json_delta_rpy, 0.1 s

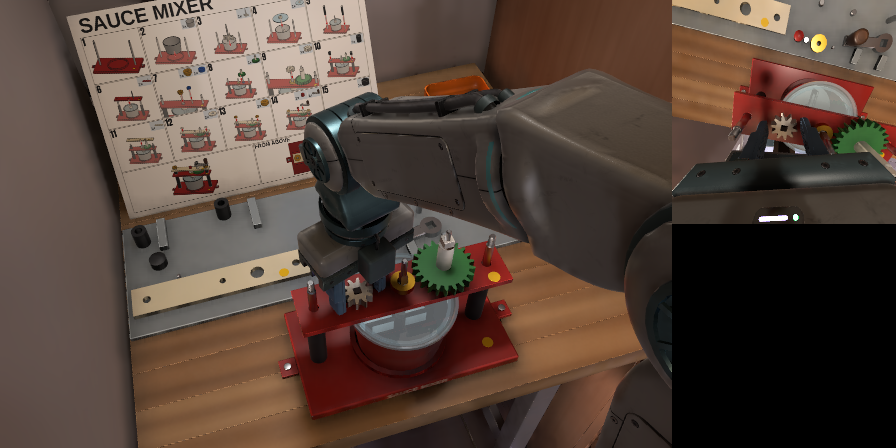R 403 34 1021, 0 0 -100, 15 -99 0, 43. Camera 60 196 1599, 59 -24 -77, -42 -91 -4

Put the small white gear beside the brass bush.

{"arm": {"position": {"x": 0.0, "y": 0.3, "z": 0.8}, "rotation": {"roll": 0.0, "pitch": 0.0, "yaw": 6.5}, "grip": 0.44}}
